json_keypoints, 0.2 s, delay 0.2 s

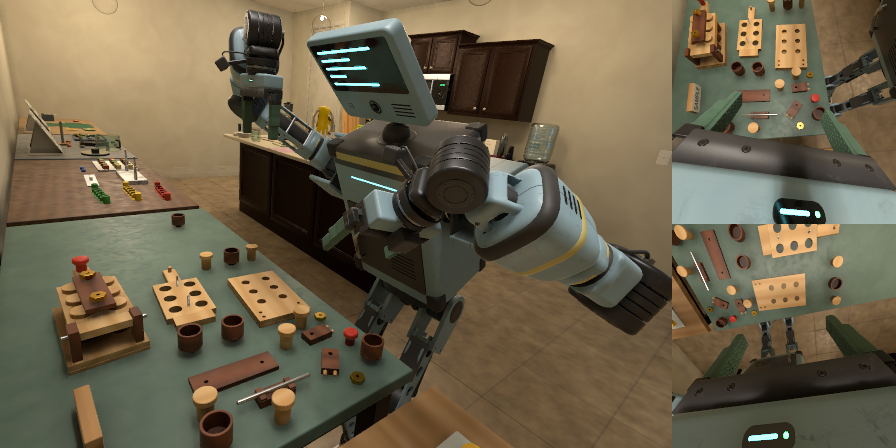R 407 -146 437, 0 0 -100, 0 -100 0, 110. L 435 247 300, -3 -70 -71, -94 26 -21, 110. Base. Camera 831 620 512, -64 -71 -31, -76 64 10
{"right": {"points": [407.1, -146.2, 556.6, 407.0, -81.2, 436.5, 407.0, -211.2, 436.6]}, "left": {"points": [438.9, 331.6, 385.4, 373.7, 263.6, 286.7, 496.4, 230.5, 314.1]}, "base": [0.0, 0.0, 0.000]}

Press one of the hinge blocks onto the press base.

{"right": {"points": [407.1, -146.3, 556.5, 407.1, -81.2, 436.6, 407.1, -211.2, 436.5]}, "left": {"points": [485.0, 249.2, 330.3, 404.7, 216.9, 224.8, 504.2, 138.2, 253.2]}, "base": [-0.1, 0.0, 0.000]}
